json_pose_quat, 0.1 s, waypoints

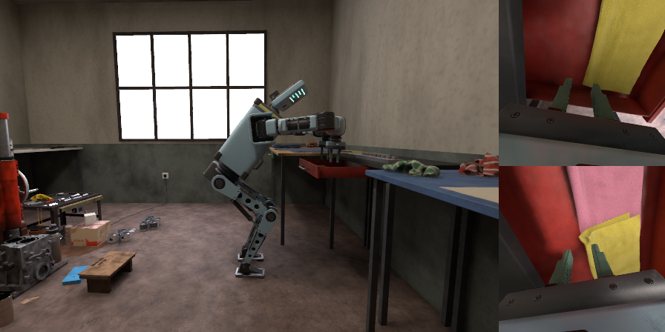R 540 -111 779, -4 -1 -100, -100 2 4, 34. L 539 97 779, -5 -1 -100, -100 0 5, 34. Base. Camera 29 -1698 921, -2 99 -11, 100 2 0
{"right": {"position": [0.540, -0.111, 0.779], "rotation": [0.018, 0.702, -0.712, -0.013], "gripper": 0.034}, "left": {"position": [0.539, 0.097, 0.779], "rotation": [0.020, 0.708, -0.706, -0.015], "gripper": 0.034}, "base": [0.000, 0.000, 0.000]}

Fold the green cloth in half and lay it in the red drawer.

{"right": {"position": [0.542, -0.111, 0.790], "rotation": [0.029, 0.701, -0.712, -0.023]}, "left": {"position": [0.539, 0.097, 0.791], "rotation": [0.031, 0.707, -0.706, -0.027]}}
